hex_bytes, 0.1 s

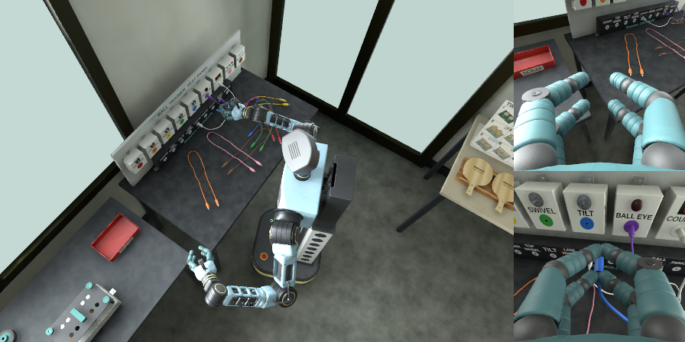R -135 1494 1111, -83 38 40, 44 0 90, 0, tips 19 -3 130, 19 7 131, -19 6 131, -19 -9 131. L -206 1477 363, -42 43 80, 88 0 47, 22, tips 19 19 131, 19 -19 131, -19 -19 131, -19 19 131. Base. Camera 1731, 2 89 45, 100 -3 0

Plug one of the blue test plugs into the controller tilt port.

8257A784079F83881EFFF800800800800800800800800800800800800800800800800800800CCE800800800800800800800800800800800800800800800
